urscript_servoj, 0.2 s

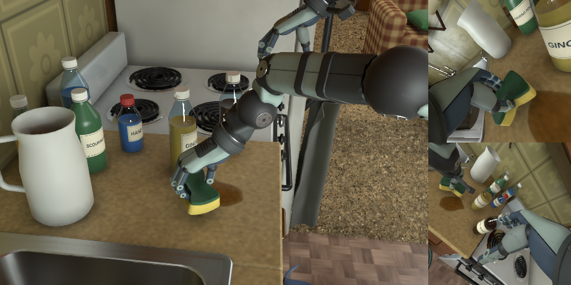R joints 154 26 45 117 51 -8 -6, 493 -147 241, 0 0 -100, 100 0 0, 81, tips 13 -10 103, 18 89 104, 3 90 105, -11 90 102. L joints 103 3 61 64 62 17 -3, 657 67 57, 11 -6 -99, -91 -40 -7, 35, tips 14 -13 105, 18 -61 106, 3 -61 106, -11 -58 103. Torso joints 776. Camera 537 712 554, 10 -85 -52, -99 -13 1
servoj([2.6944, 0.4541, 0.7842, 2.0479, 0.8928, -0.1405, -0.1004]) # right
rq_move(0) # right
set_thumb([0.013, -0.010, 0.103]) # right
set_index([0.018, 0.089, 0.104]) # right
set_middle([0.003, 0.090, 0.105]) # right
set_ring([-0.011, 0.090, 0.102]) # right
servoj([1.7896, 0.0551, 1.0720, 1.1102, 1.0769, 0.3037, -0.0478]) # left
rq_move(143) # left
set_thumb([0.014, -0.013, 0.105]) # left
set_index([0.018, -0.061, 0.106]) # left
set_middle([0.003, -0.061, 0.106]) # left
set_ring([-0.011, -0.058, 0.103]) # left
set_torso([0.776])

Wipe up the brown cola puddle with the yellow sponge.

servoj([1.7890, 0.0548, 1.0716, 1.1095, 1.0763, 0.3018, -0.0503]) # left
rq_move(188) # left
set_thumb([0.013, -0.020, 0.104]) # left
set_index([0.018, -0.058, 0.105]) # left
set_middle([0.003, -0.059, 0.105]) # left
set_ring([-0.011, -0.054, 0.102]) # left
